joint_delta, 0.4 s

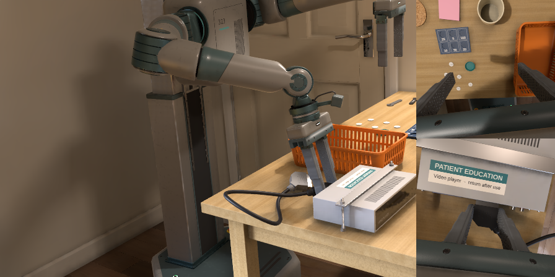R joints 97 62 -112 94 -98 62 -141, 659 -475 41, 26 -2 -97, -7 -100 0, 46. L joints 100 7 -82 71 -84 102 -116, 668 -22 260, 0 0 -100, 0 -100 0, 128. Torso joints 657. Camera 1200 -1676 594, -56 77 -30, 82 56 -10

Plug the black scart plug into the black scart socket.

R497494501491502497495490 L499499500497500500498500
